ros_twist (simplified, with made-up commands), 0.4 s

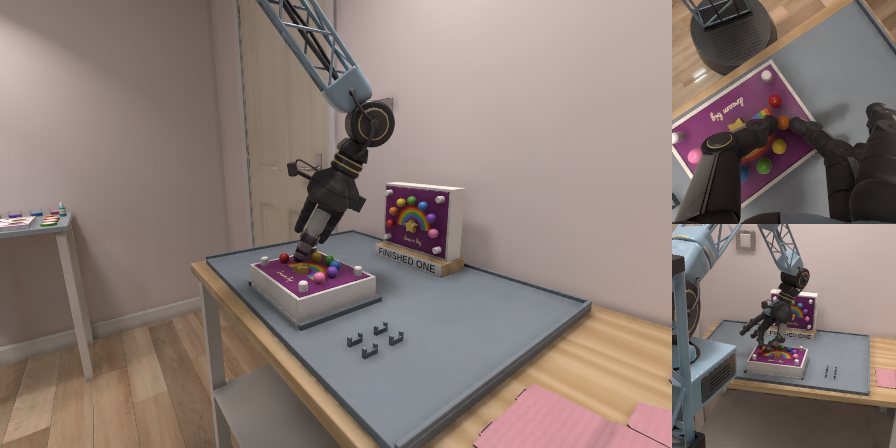R 710 56 88, -41 22 -88, 44 90 2, 14, tips 0 -20 176, 30 111 167, 0 17 178, -30 113 167. Camera 521 -548 280, 39 90 -22, 92 -40 -1

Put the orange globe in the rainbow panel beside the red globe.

twist: {linear: {x: 0.000, y: 0.000, z: 0.000}, angular: {x: 0.00, y: 0.00, z: 0.00}}
gripper: {position: 0.026}
thumb: {thumb_x: 0.000, thumb_y: -0.023, thumb_z: 0.002}
index: {index_x: 0.000, index_y: 0.003, index_z: -0.003}
middle: {middle_x: 0.000, middle_y: 0.026, middle_z: 0.003}
ring: {ring_x: 0.000, ring_y: -0.003, ring_z: 0.004}
